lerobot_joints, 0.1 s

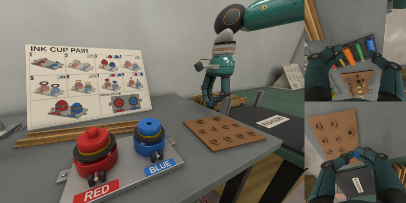R joints 69 89 -58 111 -87 83 -127, 422 -371 85, 1 -1 -100, 97 -23 1, 5, tips 0 -11 144, 12 9 146, -12 12 146. L joints 89 78 -71 122 -84 86 -130, 395 240 116, 0 1 -100, -97 23 0, 61, tips 0 40 145, 12 -38 146, -12 -39 146. Torso joints 467. Base. Head -23 20. Camera 193 -37 207, 86 -37 -34, -40 -92 0
{"right_j1.pos": 68.9, "right_j2.pos": 88.8, "right_j3.pos": -58.1, "right_j4.pos": 110.6, "right_j5.pos": -86.7, "right_j6.pos": 83.3, "right_j7.pos": -127.3, "right_grip.pos": 4, "right_thumb_x.pos": 0.0, "right_thumb_y.pos": -11.3, "right_thumb_z.pos": 143.9, "right_index_x.pos": 11.5, "right_index_y.pos": 9.1, "right_index_z.pos": 145.7, "right_middle_x.pos": -11.5, "right_middle_y.pos": 12.0, "right_middle_z.pos": 146.1, "left_j1.pos": 88.9, "left_j2.pos": 78.2, "left_j3.pos": -70.6, "left_j4.pos": 121.9, "left_j5.pos": -83.6, "left_j6.pos": 85.5, "left_j7.pos": -129.8, "left_grip.pos": 48, "left_thumb_x.pos": 0.0, "left_thumb_y.pos": 39.7, "left_thumb_z.pos": 145.5, "left_index_x.pos": 11.5, "left_index_y.pos": -37.7, "left_index_z.pos": 146.0, "left_middle_x.pos": -11.5, "left_middle_y.pos": -38.5, "left_middle_z.pos": 146.3, "t1.pos": 467.1, "forward.pos": 0.0, "left.pos": 0.0, "turn_left.pos": 0.0, "pan.pos": -23.4, "tilt.pos": 20.0}

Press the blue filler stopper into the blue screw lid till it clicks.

{"right_j1.pos": 72.4, "right_j2.pos": 86.4, "right_j3.pos": -56.7, "right_j4.pos": 113.7, "right_j5.pos": -85.6, "right_j6.pos": 87.4, "right_j7.pos": -121.3, "right_grip.pos": 0, "right_thumb_x.pos": 0.0, "right_thumb_y.pos": 17.4, "right_thumb_z.pos": 126.4, "right_index_x.pos": 11.5, "right_index_y.pos": -12.6, "right_index_z.pos": 133.9, "right_middle_x.pos": -11.5, "right_middle_y.pos": -11.6, "right_middle_z.pos": 133.6, "left_j1.pos": 88.9, "left_j2.pos": 78.2, "left_j3.pos": -70.6, "left_j4.pos": 121.8, "left_j5.pos": -83.6, "left_j6.pos": 85.5, "left_j7.pos": -129.9, "left_grip.pos": 49, "left_thumb_x.pos": 0.0, "left_thumb_y.pos": 39.7, "left_thumb_z.pos": 145.6, "left_index_x.pos": 11.5, "left_index_y.pos": -38.5, "left_index_z.pos": 146.1, "left_middle_x.pos": -11.5, "left_middle_y.pos": -38.2, "left_middle_z.pos": 146.3, "t1.pos": 467.1, "forward.pos": 0.0, "left.pos": 0.0, "turn_left.pos": 0.0, "pan.pos": -23.3, "tilt.pos": 20.0}
